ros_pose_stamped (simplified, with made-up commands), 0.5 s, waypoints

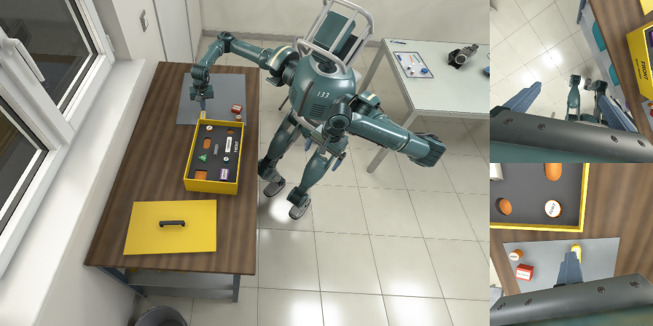R 380 -409 136, 0 0 -100, 83 -55 0, 0. L 348 231 323, 0 0 -100, 0 -100 0, 110. Base. Camera 976 427 1107, -43 -38 -82, -71 71 4
right_pose: {position: {x: 0.3800, y: -0.4088, z: 0.1363}, orientation: {x: 0.881, y: 0.472, z: 0.000, w: 0.003}}
right_gripper: {position: 0.0000}
left_pose: {position: {x: 0.3484, y: 0.2306, z: 0.3227}, orientation: {x: 1.000, y: 0.000, z: 0.000, w: 0.000}}
left_gripper: {position: 0.1100}
base: {forward: 0.0000, left: 0.0000, turn_left: 0.000}

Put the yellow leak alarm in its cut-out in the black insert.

right_pose: {position: {x: 0.3617, y: -0.4402, z: 0.1056}, orientation: {x: 0.914, y: 0.406, z: 0.000, w: 0.003}}
left_pose: {position: {x: 0.3484, y: 0.2307, z: 0.3226}, orientation: {x: 1.000, y: 0.000, z: 0.000, w: 0.000}}
